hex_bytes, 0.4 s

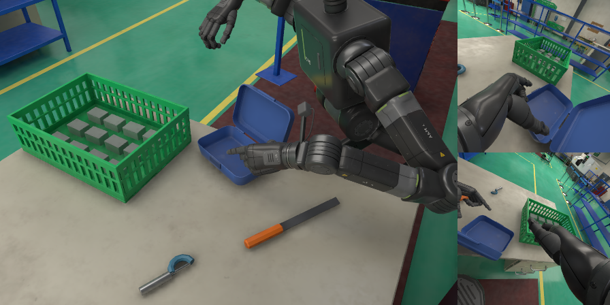R -7 460 999, 7 99 -11, -78 -1 -63, 0, tips 65 95 80, 23 80 105, 4 85 111, -14 78 106, -32 69 91. L 58 614 722, -21 57 79, 97 0 25, 71, tips 15 12 123, 16 -104 124, 6 -43 75, -10 -40 66, -21 -39 60. Camera 727, 0 66 76, 100 0 0

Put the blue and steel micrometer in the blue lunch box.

7FF801800800800800FFF80080080080080080080080080080080080080080080065A60672D7306549B382D7FE7107DA7FA8CC816800800800800800800800800800
